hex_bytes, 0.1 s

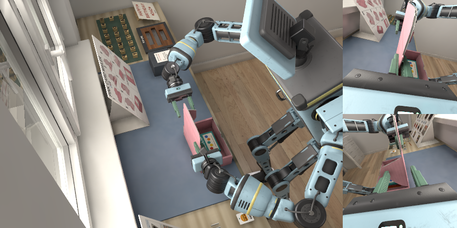R 15 1163 922, 31 29 -90, -95 1 -32, 56. L 58 1163 755, -28 29 91, 95 -1 30, 8. Base. Camera 1326, -3 79 62, 100 4 0

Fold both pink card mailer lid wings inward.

81D7FD85A80C8007FDA04800800800800800800FFF800800800
